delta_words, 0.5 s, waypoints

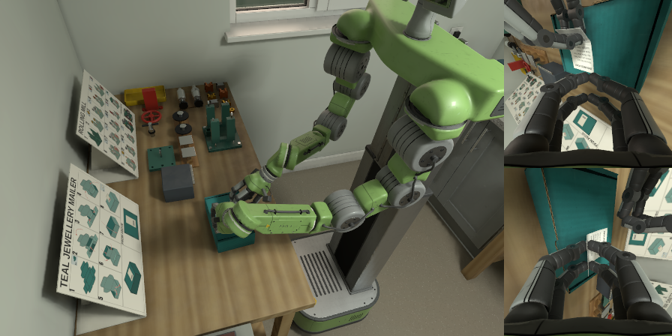R -20 944 724, -64 74 -21, -71 -67 -22, 0, tips 18 -7 146, 18 6 147, -18 7 146, -18 -6 146. L -72 915 648, -30 77 57, 15 62 -77, 0, tips 18 8 146, 18 -5 146, -18 -7 145, -18 7 146. Base. Camera 1893, 3 72 69, 100 -4 0

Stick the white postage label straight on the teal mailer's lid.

R right 1 down 1 away 1 tipaway 0t500503499i500494497m500494497r500505497 L left 23 down 24 away 58 tipaway 2 tipleft 2t500498499i500503498m500503499r500497499 B500500500
